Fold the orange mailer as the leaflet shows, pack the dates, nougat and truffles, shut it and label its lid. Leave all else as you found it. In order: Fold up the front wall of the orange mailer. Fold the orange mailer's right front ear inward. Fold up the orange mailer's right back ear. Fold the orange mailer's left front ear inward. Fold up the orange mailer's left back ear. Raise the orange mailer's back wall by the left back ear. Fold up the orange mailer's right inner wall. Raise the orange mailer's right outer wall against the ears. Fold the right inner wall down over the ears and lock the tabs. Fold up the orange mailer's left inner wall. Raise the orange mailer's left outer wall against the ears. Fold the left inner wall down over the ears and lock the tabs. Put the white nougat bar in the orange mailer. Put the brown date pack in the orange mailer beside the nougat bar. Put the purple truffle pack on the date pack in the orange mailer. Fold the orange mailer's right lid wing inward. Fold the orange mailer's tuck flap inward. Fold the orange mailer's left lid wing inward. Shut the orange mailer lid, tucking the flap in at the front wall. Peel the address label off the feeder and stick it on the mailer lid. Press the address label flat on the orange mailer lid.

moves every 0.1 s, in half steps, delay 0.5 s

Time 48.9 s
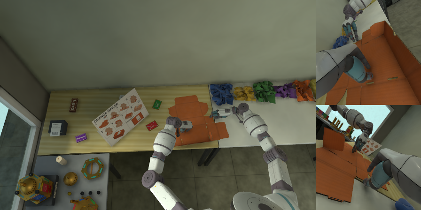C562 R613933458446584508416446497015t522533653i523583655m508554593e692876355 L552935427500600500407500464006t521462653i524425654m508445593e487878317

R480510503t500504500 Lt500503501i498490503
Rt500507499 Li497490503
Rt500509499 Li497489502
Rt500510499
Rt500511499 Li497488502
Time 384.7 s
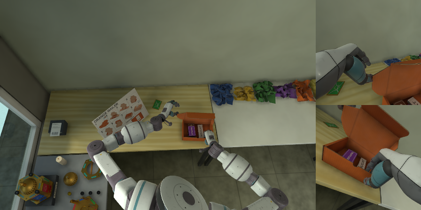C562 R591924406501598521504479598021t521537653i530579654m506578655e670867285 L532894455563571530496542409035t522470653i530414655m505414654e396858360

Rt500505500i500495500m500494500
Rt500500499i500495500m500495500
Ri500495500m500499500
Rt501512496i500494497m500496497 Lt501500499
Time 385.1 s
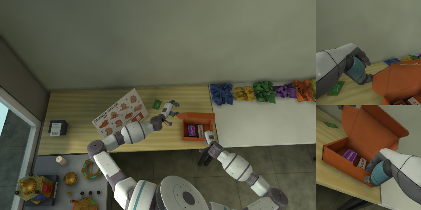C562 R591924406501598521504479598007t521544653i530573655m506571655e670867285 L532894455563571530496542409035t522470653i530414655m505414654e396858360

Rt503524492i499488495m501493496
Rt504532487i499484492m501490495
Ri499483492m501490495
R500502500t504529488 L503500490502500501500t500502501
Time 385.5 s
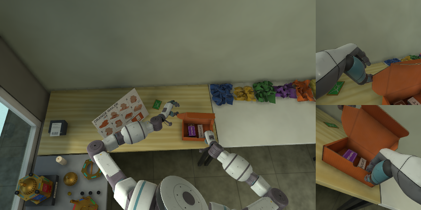C562 R591923406501598521504479598001t521545653i530567655m506567655e670867285 L532894455563571530496542409035t522470653i530414655m505414654e396858360

R499510502 L503502472504500501500t500497500i500503499m500502499
R500514500 L505502456507502500500t500492499i500506499m500503499e487510480
L504504451512506501500t502485497i500510498m500506499e482512477
L503504452515508504500t502488497i500509498e482514474
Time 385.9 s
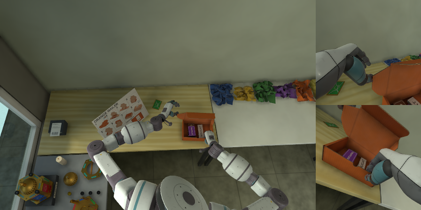C562 R591924406501598521504479598000t521549653i529567654m506567655e670867285 L533894455563571530496542409035t522469652i530414655m505414654e396858360

L502514454515510504500t501508502i500496501m500498501e482516474
L507508460510512503500t500519504i500489502m500493501e486506482
L512510464504514505500t500522504
L517506470498514509500i500496501m500498500
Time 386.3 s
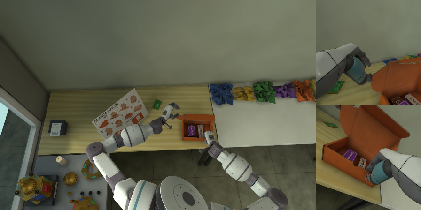C562 R591924406501598521504479598000t521550652i529567654m506567655e669867285 L533893448563570533494547412022t520461651i530420653m506418654e394860357

L523504480494516511500t502513500i500496500m500497500
Rt504527489i500482492m500488494 L524502491490516510500t502513500i500494500m500494500
L523500500490516510500t502513499i500492500m500492500
L522498504490514510500t500501500i500494500
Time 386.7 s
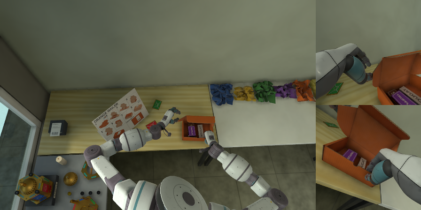C562 R591924406501598521504479598000t521550652i529567654m506567655e669867285 L534895439564570533485553417036t521470653i530414654m505414654e391861353

L524496505490514510500t499495500i500496500
L528494503489516512500t499495500i500495500m500497500
L532494504490518513500i501496500
L539494504494522515500
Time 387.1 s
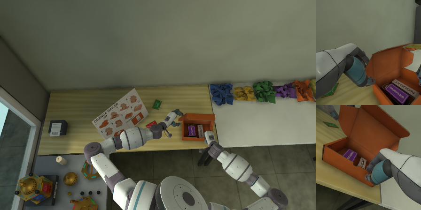C562 R591924406501598521504479598000t521550653i531567654m505567654e669867285 L539896435562575523472548417057t522485654i530407655m505408654e392854358

L545496503497526518500i501500500e546416559
L536494505498522513500i500502500e540424550
Re500498503 L519496504e522456527
Li500503500
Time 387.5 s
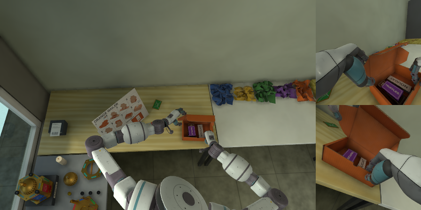C562 R591924406501598521504479598000t521550653i531567654m505567654e669867285 L544896435557581511460540417059t521482653i529400655m505404654e396844367

Li500503500
Li500504500
L486498499501496498500t500497500i500502500m500501500
L458496493502490494500t500494500i500504500m500502500
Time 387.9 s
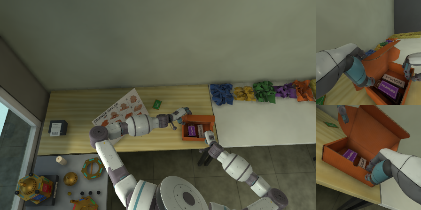C562 R591924406500598521504479598000t522550653i531567654m505567654e670867285 L551895435551586502446534423060t521482653i530400655m505403654e404831376

L436496489502486491500t500499500i500503500m501500500
L427496491501484488500t500502500m500499500
L432494504500484487500t500502500i500503500m500499500
L441496526497484490500i500504500
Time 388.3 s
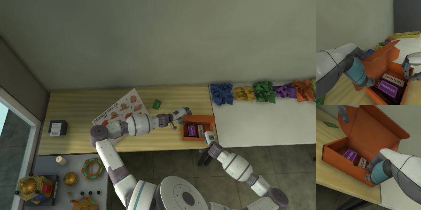C562 R591924406501598521504479598000t522550653i531567654m505567654e670866286 L550895435551586503446534423059t521481653i530401655m505403654e403831375

L461496546493484492500i500503500m500501500
L485500561492486494500i500501500
L512504561495490496500e528502526
L536508552
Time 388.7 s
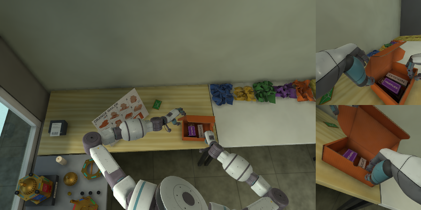C562 R591924406501598521504479598000t522550653i531567654m505567654e670866286 L536893434557582509458538418057t521480653i530402655m506403654e390838364

L542508534
L525506516500500500500
Rt503526489i498481491m502488494
Lt502499500
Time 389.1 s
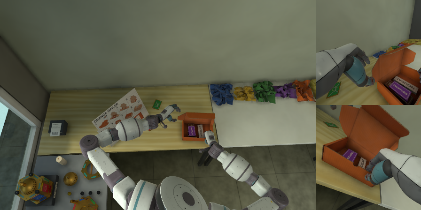C562 R591924406501598521504479598000t522550653i531567654m505567654e670866286 L532893445560580511468536413055t521480653i530405655m506404654e391839364

hold
L491502498498500499500t501500500i500503500m500503500
L472500497494502498500t501496500m500501500
L462500507492500497500t501493499i500505499m500502499
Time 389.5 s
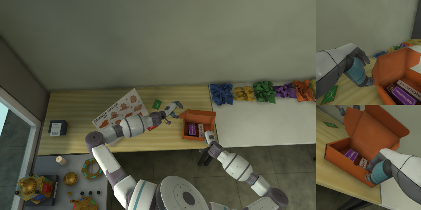C562 R591924407501598521504479598000t522550653i531568654m505566654e670867286 L537893449560580511468536412056t520481653i530405655m506404654e396839368

L466500525496496495500t501492499i500505499m500502499
L488504536499494494500t500500501i500502500m500501500
L510504537502492494500t500499501i500502501m500504501
L530504527504490495500t499498501
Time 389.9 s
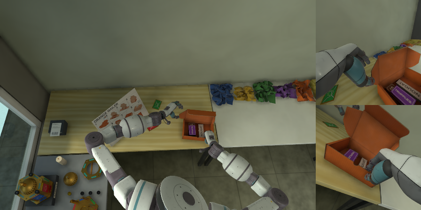C562 R591924406501598521504479598000t523550653i532568654m506566654e670867286 L535894449560579509468535412053t521480653i530407655m506406654e394838367

L543506512505492496500t500496500i500502500m500504500
L539502504504494498500t500491498i500506498
L522502501t500499500i500501500m500502500
Lt500501500i500499500
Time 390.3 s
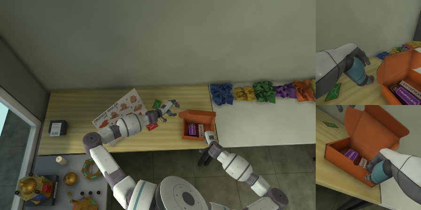C562 R591924406501598521504479598000t522550653i532568654m506566654e670867286 L532893455563577510472535410046t522476654i530411655m506408654e394839367

Rt502526489i497480491
hold
hold
hold
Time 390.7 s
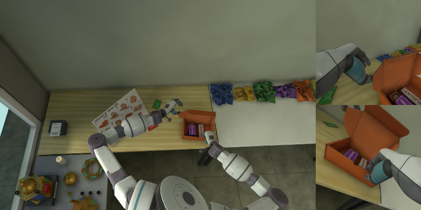C562 R591924406501598521504479598000t523550653i532568654m506566654e670867286 L539894456564576515477537410035t521469653i530415654m506412654e399847368

hold
L500502503
hold
L502502501
hold
L501502498m500499500
R498516499 L505502484503502500500t500501500e496500495
R498518499 L508502466t500502500i500498500m500498500e491506488
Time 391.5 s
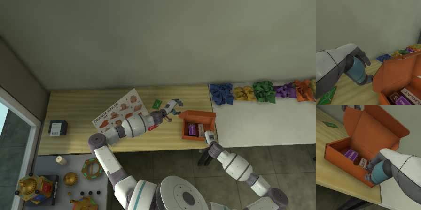C562 R591924406501598521504479598000t523550653i532568654m506566654e670867286 L539894456564576515477537410039t521472653i530412654m506412654e399847368

L509504457504504501500t500504500i500497500m500497500
L512506457505508504500i500498500m500499500
Ri497479490 L519502464504514505500t501506500i500496500m500496500
L526502472500520510500t501508500i500495500m500495500
L531504478499524512500t502508500
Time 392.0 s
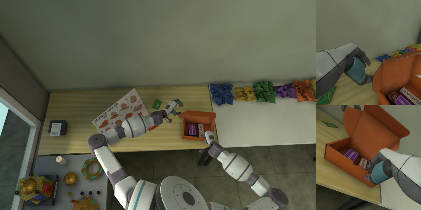C562 R591924407501598521504479598000t522550653i532568654m506566654e670866286 L539894453564575516476539411040t521472653i530412654m506411655e398847367

Rt501529487i490485493m501491495 L532502484498524513500t502505500i500499500m500499500
L532502487498522513500t503507500i500497500m500498500
L534498491498522513500t503509500i500496500m500496500
Rt503527489i496481492 L537500490499522514500
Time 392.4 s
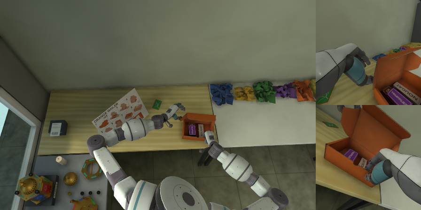C562 R592924407501598521504479598000t524549653i539566654m506565654e670866285 L543895445562578512466540415049t520476653i530407654m506407655e398845367

L539498494500522513500t503505500
L525500496500514510500t503502501i500499500
Lt503500501
Lt502498501i500501500m500501500
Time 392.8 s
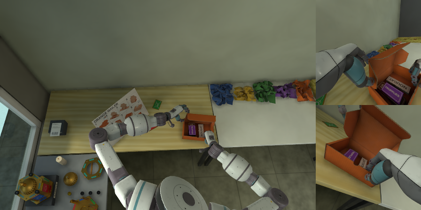C562 R591924406501598521504479598000t522551652i531568654m507567654e670867286 L549895441556583502449535422060t520484653i530404654m506404655e404832375

Lt500492500i500504500m500502500
Lt500491500i500505500
Rt504525489i499480491m500488494 L503502500501500498500t500491499m500502499
L500508490507500498500t501492499i500507499m500502499
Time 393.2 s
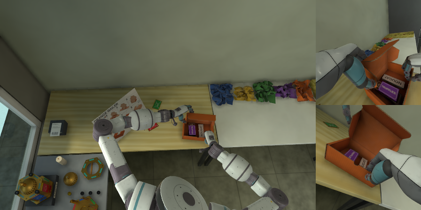C562 R591924406500598521504479598000t521551652i530569655m507567655e670866286 L554895439550587497439532428067t522489653i530401654m506401655e411820381

L497514478515500496500t501492499i500508499m500503499
L494520471519502494500t501492500m500504500
L493520472519502494500t501494500
L498514483t501498500i500505500
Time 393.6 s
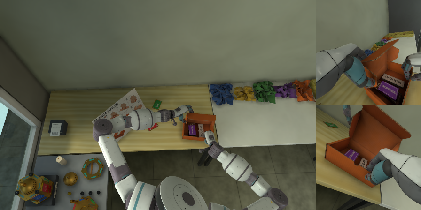C562 R591924406500598521504479598000t521551652i531569655m506567655e670866286 L554895439550587497439532428060t521483653i530403655m506403654e411820381

Lt501500500i500504500m500500501
Lt500501500i500503500m500499500
Rt503525489i498481492 Lt500501500i500502500
R500514500t502519493i498486495m500491496 Lt500501500i500501500m500499500
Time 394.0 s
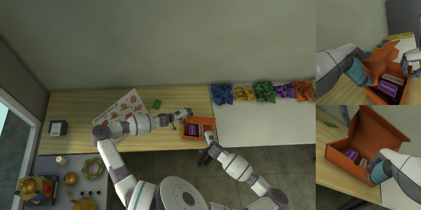C562 R591924406501598521504479598000t522551652i532569655m506567655e670866285 L553897435553585506440542433051t521478653i530405654m506407654e405836375

R500508500t501506498i499495498m500497499 Lt501501500
R500504500t500499500i499500500m501500500 Lt501501500
R500502500m501500500 Lm500499500
R500498500i500501500m500501500 Lt501501500i500501500
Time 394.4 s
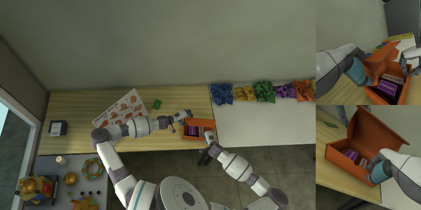C562 R591924406500598521504479598000t522551652i532569655m506567655e670866286 L553898434553584508440544433052t521479653i530405655m506407654e404838374

R500476500500506500500t500500499m500501499 L501502498
R498452499500510500500t500498499i500503499m500503499
R496442485500510500500t500493500i500506499m500508499
R495452466498506499500t500490501i499507500m500508500 L500504497503500500500
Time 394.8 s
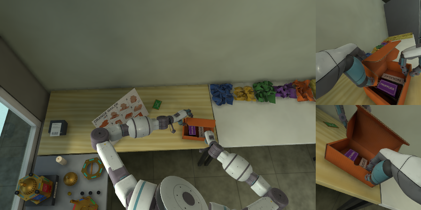C562 R591924406501598521504479598000t522549653i532570655m506568655e670866286 L553898434553584508440544433054t521480653i530405655m506406654e404838374

R495464449t500492501i499504500e517484480 L500510490506502499500
R493468445500502500500t500497500m500501500e520482477 L499516484510502497500
R493458452t500496500i499503500m500503500 L500518483512502497500
R488442466t500493500i499507500m500506500 L499520484512500497500
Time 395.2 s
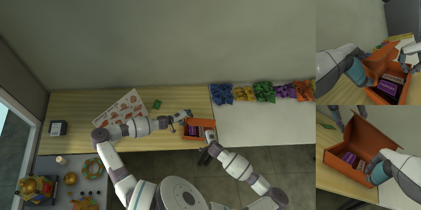C562 R591916405501598521509479597006t521546652i532573654m506572654e670865286 L553898434553584508440544433056t521481653i530404655m506406654e404838374

R485432474t500490500i499510500m500510500 L499518484514502495500
R484434475t500489500i500511500m500511500 L498522483514502495500e491550471
R485434476t500489500i500511500m500511500 L499522484514502498500e493548472
R488434483497498500500t500489500i500511500m500511500 L499522484514502498500e494550471
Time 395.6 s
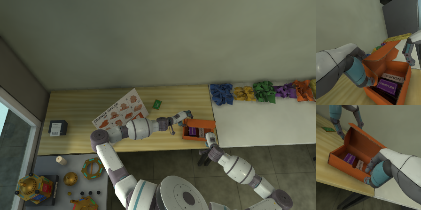C562 R589908395502598521511479597018t522539653i530577654m506578654e674862282 L553900432554583512440548437056t521481653i529404655m506406654e402844371

R489454514490498500500t500488500i500511500m500511500 L499524484512502497500e497554468
R491474553483500500500t500488500i500511500m500511500 L500522487512502497500e497552468
R493490577479500502500 L500516493e498534479
R495498584478500503500 L500510500504500498500e500516490
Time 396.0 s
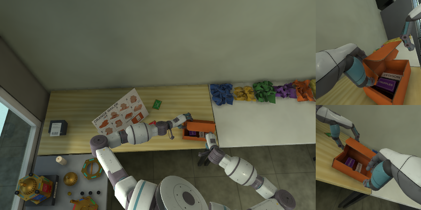C562 R586893390502598521511479597044t521526653i530590654m506590654e675857283 L552903429556580519440556442056t521481653i529404655m506406654e400854365

R499498582480500503500 L502502501501500498500e500504497
R499498579482500501500
R497500578482500501500e462486571
R495498574483500502500e461484566
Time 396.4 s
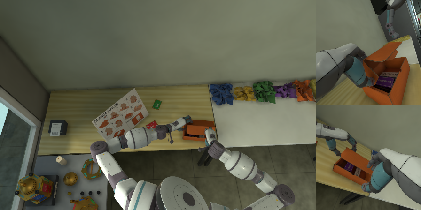C562 R584887397501599511510489599070t521513653i530604654m506603654e672854295 L552907426558578525441561448056t521481653i529404655m506406654e399863360

R497500548e476490539
hold
hold
R502498497
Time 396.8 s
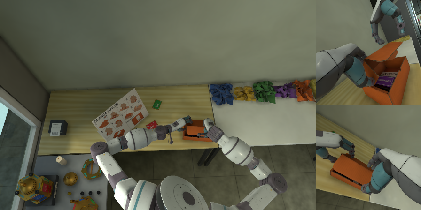C562 R584886413499600496510504599073t521511653i530605654m506604654e664851310 L552907426558577525441562448056t521482653i529404655m506406654e399863360

R500500500500500500500
hold
R501508498497500500500t500506500i500496500m500497500 L500504497502498497500i500501500
R505522494494498501500i500495500m500495500 L496508489506494492500i500501500
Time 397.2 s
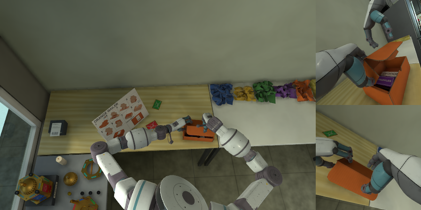C562 R583886419499600492511508599073t521511653i530605654m506605654e661850315 L552907427559577525441562448056t521482653i529404655m506406654e399863360

R507534488494496501500i500495500m500495500 L494512481507490488500t500501500i500499500
R507538488493494500500t500504500m500499500 L493512480508490486500t500501500i500501500
R507528490494496501500t501510500i500494500m500498500 L496512482510490487500i500501500m500499500
R502514497497498500500t500501500i500499500m500499500 L494516488510492487500t500501500i500501500m500498500
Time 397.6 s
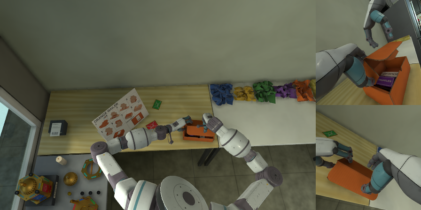C562 R583887419499600491510509599072t521512653i530604654m506604654e661850315 L552907427559577526442562448057t521482653i529404655m506406654e399864359

Rt500498500 L496518492508494489500t501502500i500501500
L496522495506498492500
L497518498504498495500t501502500
L498516499
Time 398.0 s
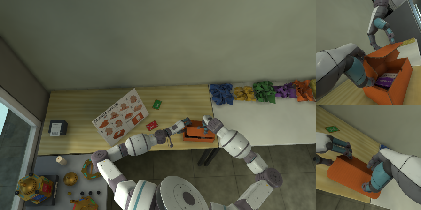C562 R585893416499599487507513599059t522520653i530598654m506600654e661852314 L551908423563570534451570448058t520482653i529401655m506405654e399880346

L502512501501500498500t501505501i500505499
Lt501507501i500506499
hold
Lt500508501i500507500
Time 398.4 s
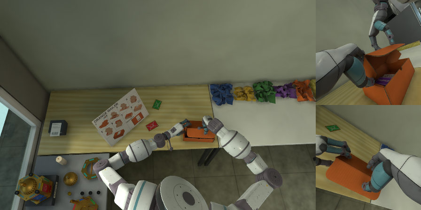C562 R584894416499599487507513599060t521518653i530598654m506599654e661852313 L550910422566565538456575450059t521480652i530398655m506404654e402891336

R501506498507498500500t500502500i500498500m500497500 L502512501t500509501
R502514494520498500500t500505500i500497500m500498500 L502514501t500510501i500507500
R504522488530498497500t500501500i500499500m500499500 L502516501t500511500
R504524488534496498500t500503500i500498500m500499500 Lt499512500i500507499
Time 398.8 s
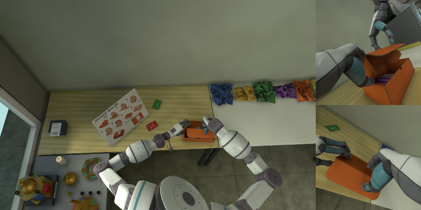C562 R585894416499599486507514599060t521518653i530598654m506599654e661852313 L550911422566564538456575450058t521480653i530399654m506404654e402892335

R502522491534496498500t500510499i500493499m500496499 Lt499513500
R502520494533498499500t501521497i500486498m500492498e517526448 Lt499515500
R501518498533500499500t502529494i500482497m500489498e513526452 L503514502t499516500i500502500
R502516501531500498500t501519496i500490498m500494499 Lt499517500
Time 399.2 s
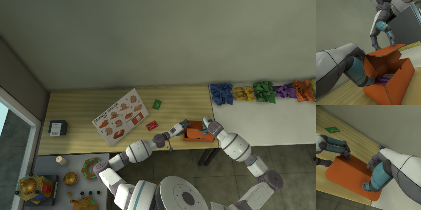C562 R585896415500600499506502600056t522521653i530596654m506597654e664855308 L550911422567564538456575450056t522479653i530401655m506404654e402892335

R502516501530500500500t501512498i500493499m500494500 Li500502500
R502518504530500500500t500504500i500496500 Lt499518501i500501500
R502522501530500500500t500499501i500499501m500499501 Lt499518500
R501528496530500500500t499494501i500503501m500502501 Lt499519500i499500500
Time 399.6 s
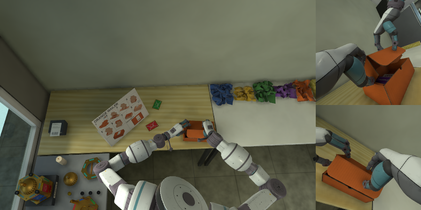C562 R585899414501598522504478597033t522534652i530584653m506590653e667861297 L550911422567564538456575450055t522480652i529404654m506404654e402892335

R501528496523500500500 Lt499520500i500498500
R503518500511500498500t500497501 Lt499521500i500497500
Rt500498501i500502501
R502506507t500498501m500501501 Lt500521500
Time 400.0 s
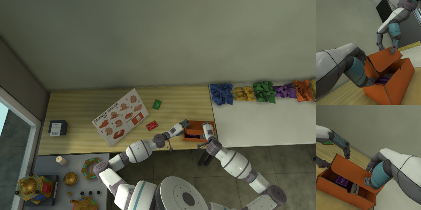C562 R585901414501591542503458591024t522538651i530581653m506584653e668868288 L550911422567564538456575451055t521480652i529405654m506404654e402892335

Ri500502500
Rt500499500m500501500
Rt500499500i500501500
Rt500499500m500501500 Lt500521499
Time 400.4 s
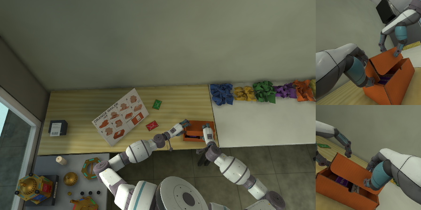C562 R585904413502586551503449586034t522532652i530585654m506586654e667873282 L550910422567564538456575451058t521481653i529402654m506404654e402892335

Rt500499500
Rt500498500i500501500
R500508503506500499500 L503518500
R501518496513500500500m500501500 Lt500519499
